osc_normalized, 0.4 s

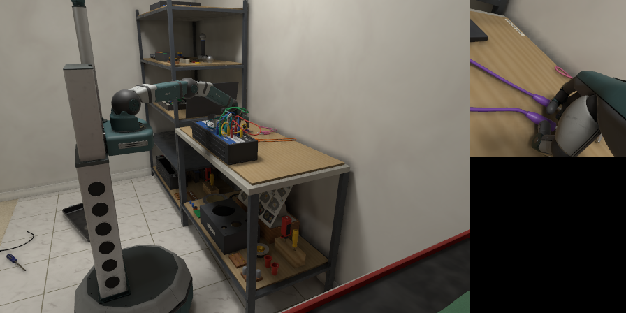R 783 367 803, 6 15 -99, 95 29 10, 6, tips 18 32 106, 18 62 107, 6 43 74. Base. Camera -73 -1338 1339, 40 85 -35, 91 -42 0

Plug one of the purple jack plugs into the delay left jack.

[0.001, 0.004, -0.091, 0.000, 0.000, 0.000, 0.85, -0.006, -0.020, 0.012, -0.005, 0.019, 0.011, 0.000, -0.001, 0.012, 0.000, 0.000, 0.000]
